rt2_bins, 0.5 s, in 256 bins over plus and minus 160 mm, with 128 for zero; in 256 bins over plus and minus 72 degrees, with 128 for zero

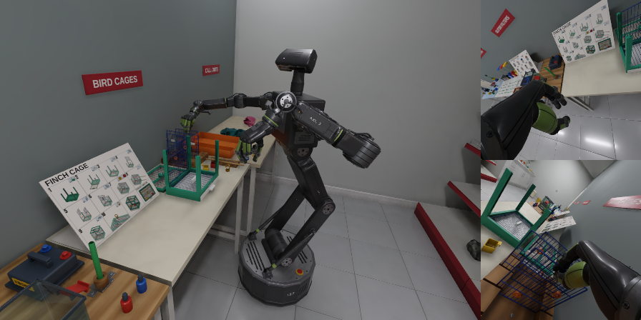R 556 -408 200, 29 30 -91, 44 80 40, 0, tips 15 38 124, 24 50 125, 6 50 124, -10 40 60, -21 40 54. L 374 408 355, -1 1 -100, -100 0 1, 23, tips 15 -28 124, 23 -65 126, 6 -66 125, -10 -40 66, -21 -38 59. Base. Camera 607 1142 691, -24 -88 -41, -97 24 5

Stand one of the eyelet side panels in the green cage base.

0 128 128 169 128 128 128 254 128 128 128 128 128 128 128 128 128 127 129 126 128 128 127 128 128 128 128 128 128 195 128 128 128 128 128 128 128 128 128 128 128 128 128 128 128 128 128 128
